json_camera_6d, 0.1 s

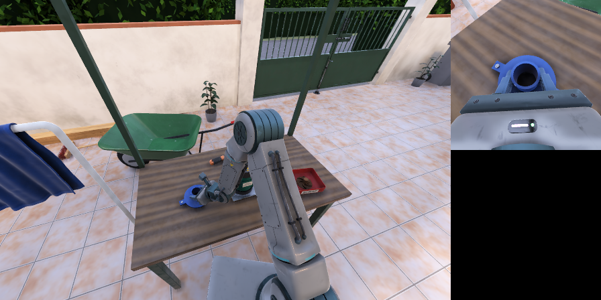R -147 215 819, -65 21 73, 51 -58 63, 52. Base. Head 7 42. Camera 750, 0 -74 -67
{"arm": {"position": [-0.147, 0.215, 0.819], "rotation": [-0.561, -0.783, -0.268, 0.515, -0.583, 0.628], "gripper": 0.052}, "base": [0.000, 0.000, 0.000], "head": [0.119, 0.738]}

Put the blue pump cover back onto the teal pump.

{"arm": {"position": [-0.144, 0.186, 0.788], "rotation": [-0.558, -0.787, -0.265, 0.522, -0.580, 0.625], "gripper": 0.042}, "base": [0.000, 0.000, 0.000], "head": [0.116, 0.738]}
